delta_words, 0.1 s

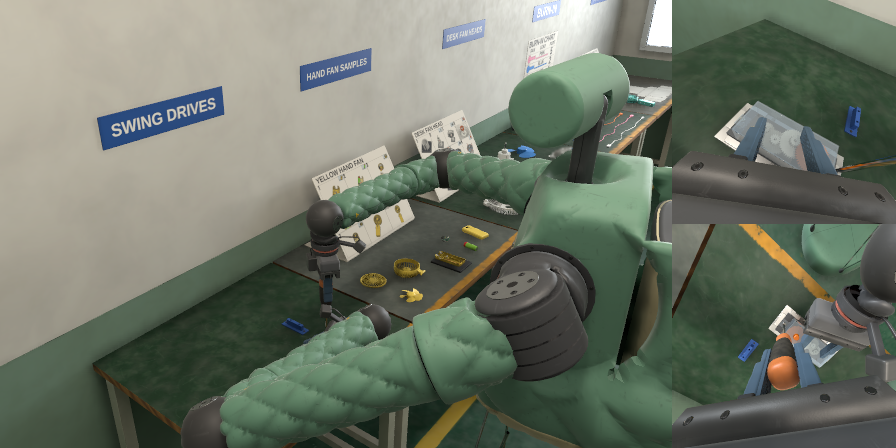R -28 834 1287, 1 100 0, 23 0 -97, 29. L -81 957 1216, -78 57 26, 31 0 95, 48. Base. Camera 1022, 0 45 90, 100 0 0

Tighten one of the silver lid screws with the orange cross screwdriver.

R down 4 tipaway 0 close 28 L down 1 tipaway 0
